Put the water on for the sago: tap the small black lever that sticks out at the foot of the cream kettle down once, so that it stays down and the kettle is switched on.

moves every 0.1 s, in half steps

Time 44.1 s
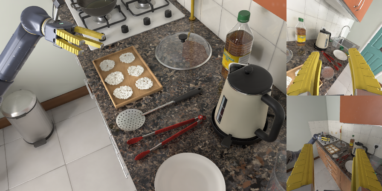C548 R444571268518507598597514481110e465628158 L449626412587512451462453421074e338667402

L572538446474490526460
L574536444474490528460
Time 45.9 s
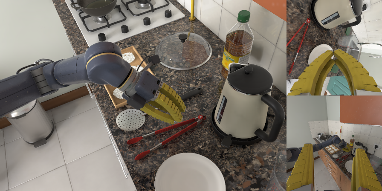C548 R444571268518507598597514481110e465628158 L511645355571568482563428471000e402648404

L567516458498466520500e604476453
L567522464500464518500e593462460
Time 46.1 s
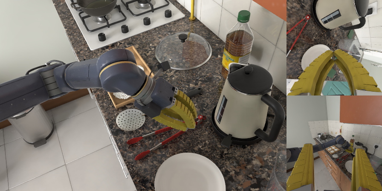C548 R444571268518507598597514481110e465628158 L518647350567573489571432480000e413646399

L568526472499464516500e585452463
L571536480499464516500e577452461
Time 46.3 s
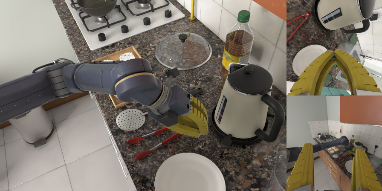C548 R444571268518507598597514481110e465628158 L523649348565576496575435487000e421641395

L571546490497462514500e571458458
L568552498495464514500e563468457
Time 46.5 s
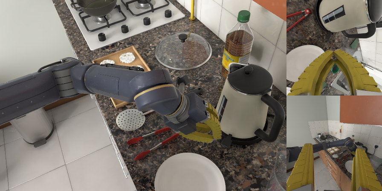C548 R444571268518507598597514481110e465628158 L531654347560580504580440498000e429637391

L563556507495466512500e553482457
L553558514493472511500e541490462
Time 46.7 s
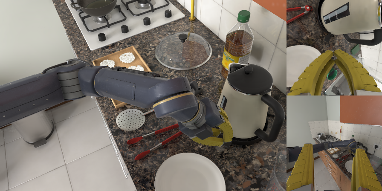C548 R444571268518507598597514481110e465628158 L539661348554583510583445512000e435634387

L543554514493480509500e528494472
L529542516495488506500e517494483
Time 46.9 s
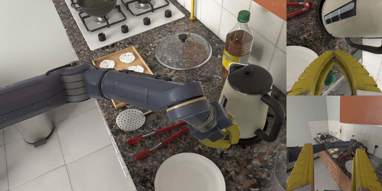C548 R444571268518507598597514481110e465628158 L543666349551585512583448518000e438633383

L521532512498494502500e509498491
L513522511e502500498
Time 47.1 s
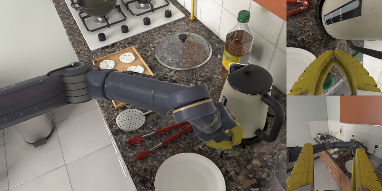C548 R444571268518507598597514481110e465628158 L545669351550586512583448520000e439633382

hold
hold
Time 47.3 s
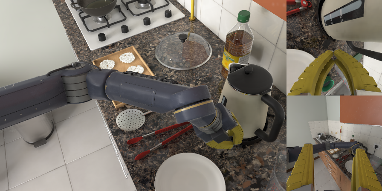C548 R444571268518507598597514481110e465628158 L545669351550586512583448520000e439633382

hold
L507518509e498500502
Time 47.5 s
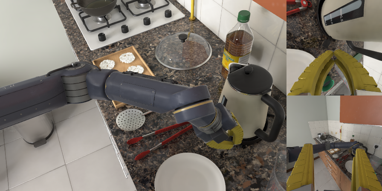C548 R444571268518507598597514481110e465628158 L545669351550585512583448520000e439633382

L511536517e498498502
L512546519e498498504
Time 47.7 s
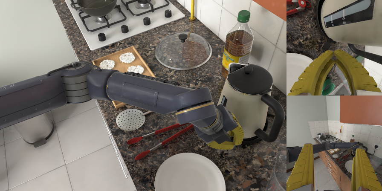C548 R444571268518507598597514481110e465628158 L547674353550586512583448520000e439633382

L507544511e496500504
L502538506e498502502
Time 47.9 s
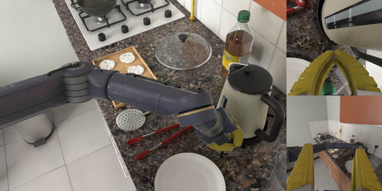C548 R444571268518507598597514481110e465628158 L547679354550585512583448520000e439633382

L502534504e498502502
L500526502e498500502
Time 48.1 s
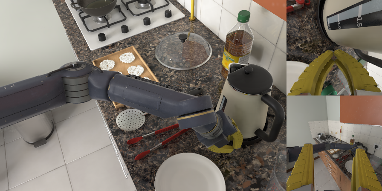C548 R444571268518507598597514481110e465628158 L548682354550585512583448520000e439633382

L500520502e498500502
L500514500e498500500
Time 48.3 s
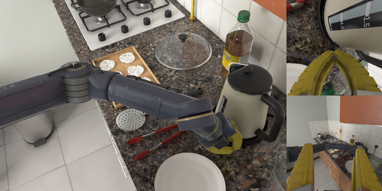C548 R444571268518507598597514481110e465628158 L548683355551585512583448520000e439633383

L500510500
hold
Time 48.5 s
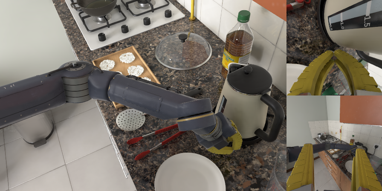C548 R444571268518507598597514481110e465628158 L548683355551585512583448520000e439633383

hold
hold
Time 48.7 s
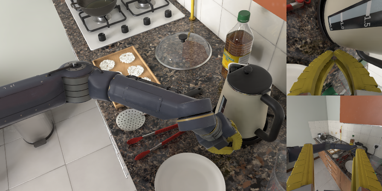C548 R444571268518507598597514481110e465628158 L548683355551585512583448519000e439633383

L496488496
L491466493498500500540
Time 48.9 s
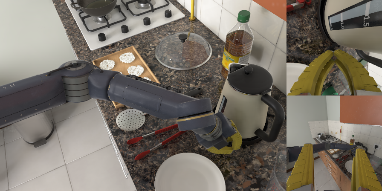C548 R444571268518507598597514481110e465628158 L547682354550585512583448520000e439632383

L481440486498500500540
L470426478500500500540
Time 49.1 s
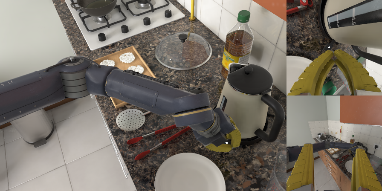C548 R444571268518507598597514481110e465628158 L545675352551585512583448520001e438629384

L457422467500500500540
L447420460500500500540
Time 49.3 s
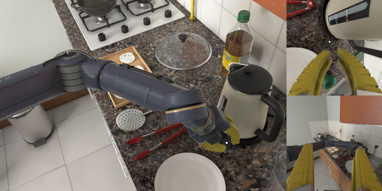C548 R444571268518507598597514481110e465628158 L540667349551585512583448520026e437626387

L440420455500500502540
L440424457500500502540
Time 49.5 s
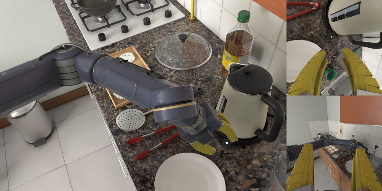C548 R444571268518507598597514481110e465628158 L534659344551585512583447520053e436621389

L446438458498500502540e495454514
L453450466498500502540e497448512
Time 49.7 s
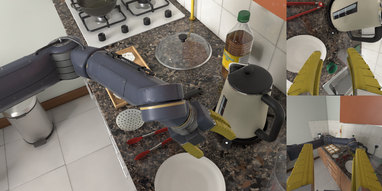C548 R444571268518507598597514481110e465628158 L529653340551585512583447520080e436617391

L466466477500500502537e499458508
L479478484e500476502
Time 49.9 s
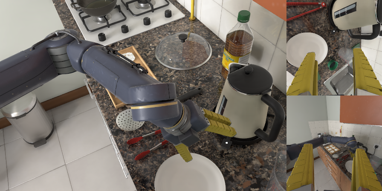C548 R444571268518507598597514481110e465628158 L525650338551585512583448520107e435612392

hold
hold
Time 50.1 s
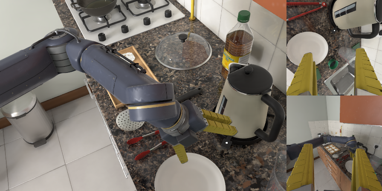C548 R444571268518507598597514481110e465628158 L525649338551585512583448520110e435611392

hold
L500500500
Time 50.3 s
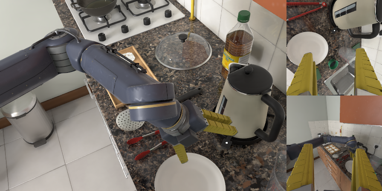C548 R444571268518507598597514481110e465628158 L525649338551585512583448520110e435611392

hold
hold
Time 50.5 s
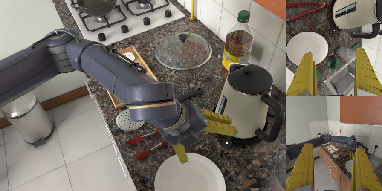C548 R444571268518507598597514481110e465628158 L525649338551585512583448520110e435611392

hold
hold
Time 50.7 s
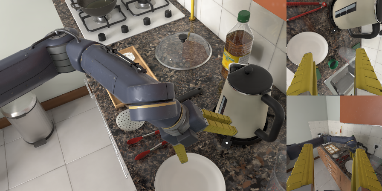C548 R444571268518507598597514481110e465628158 L525649338550585512583448520110e435611392

hold
hold
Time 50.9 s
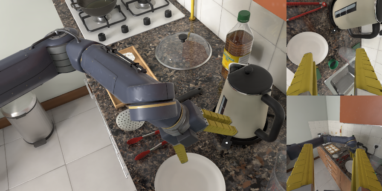C548 R444571268518507598597514481110e465628158 L525649338550585512583448520110e435611392

done
